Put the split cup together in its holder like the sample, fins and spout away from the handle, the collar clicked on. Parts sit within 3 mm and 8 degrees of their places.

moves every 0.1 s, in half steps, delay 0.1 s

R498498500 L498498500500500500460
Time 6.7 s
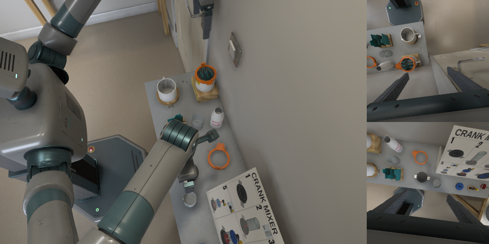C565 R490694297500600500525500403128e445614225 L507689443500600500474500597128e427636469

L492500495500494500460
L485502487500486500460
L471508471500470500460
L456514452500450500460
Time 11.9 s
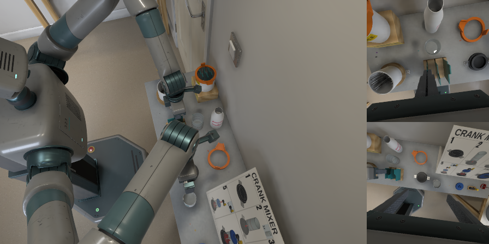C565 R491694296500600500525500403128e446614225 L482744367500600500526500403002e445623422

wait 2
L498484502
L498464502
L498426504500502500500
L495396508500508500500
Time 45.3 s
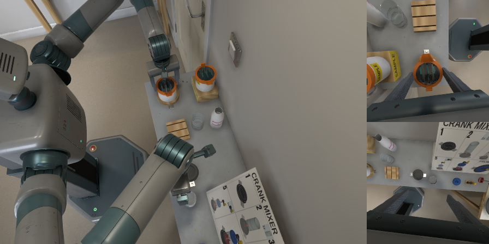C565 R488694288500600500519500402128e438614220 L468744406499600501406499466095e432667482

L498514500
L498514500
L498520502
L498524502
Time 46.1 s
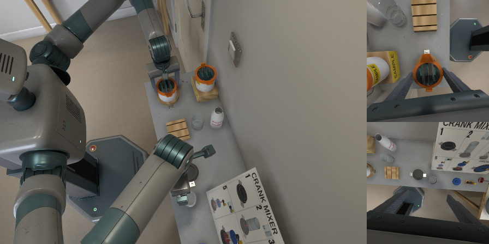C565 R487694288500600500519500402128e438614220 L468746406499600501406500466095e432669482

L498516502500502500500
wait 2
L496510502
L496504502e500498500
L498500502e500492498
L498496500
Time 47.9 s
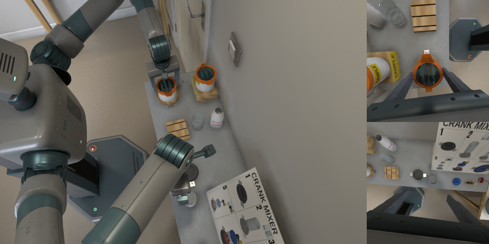C565 R488694288500600500519500402128e438614220 L468746406499600501406500466095e432667482

L498504500
hold
L498502500500500500521
hold
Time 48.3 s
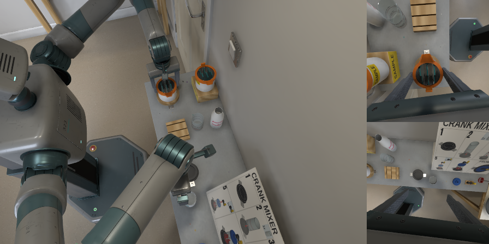C565 R488694288500600500519500402128e438614220 L468746406499600501406500466095e432667481

hold
L498498502
L498496502
L498484502
L498468500
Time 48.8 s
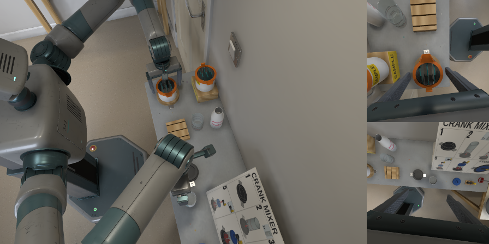C565 R488694288500600500519500402128e438614220 L468746406499600501406500466116e432667482

L498440500
L496414500
L490394495
L481386488e487434491
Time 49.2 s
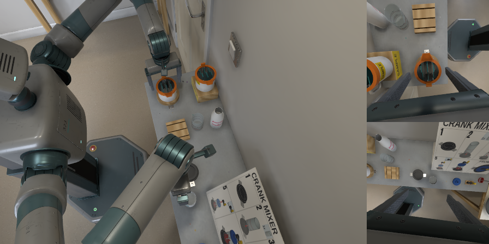C565 R488694288500600500519500402128e438614220 L468736406499600500406500466116e430661482

L462396476
L447414467
L445442467
L454464474
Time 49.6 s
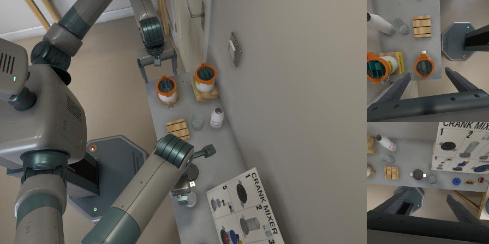C565 R488694288500600500519500402128e438614220 L462719402500600501406500466116e428651479

L471482485
hold
hold
hold
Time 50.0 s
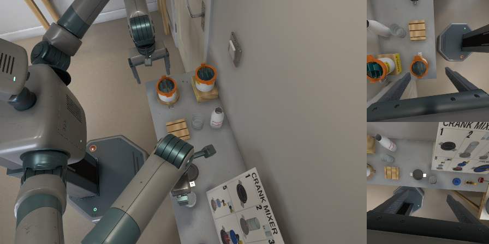C565 R488694288500600500519500402128e438614220 L457716400500600501406500466116e428649479

hold
hold
L498500500
L498500498
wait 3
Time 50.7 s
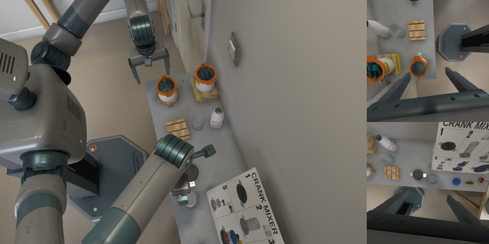C565 R488694288500600500519500402128e438614220 L457716399499600501406500466116e428649478

hold
hold
hold
hold
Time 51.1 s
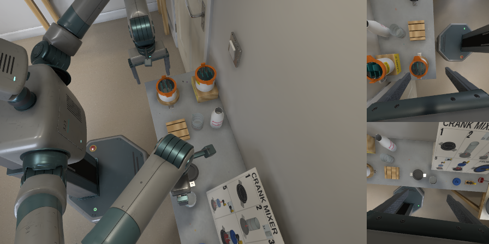C565 R488694288500600500519500402128e438614220 L457716399499600501406500466116e428649478

hold
hold
hold
hold
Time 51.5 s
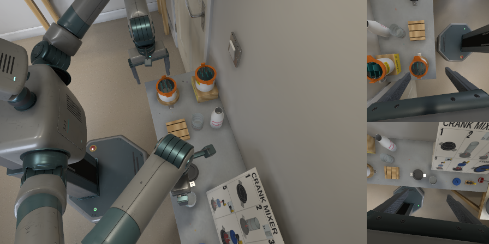C565 R488694288500600500519500402128e438614220 L457716399499600501406500466116e428649478

done
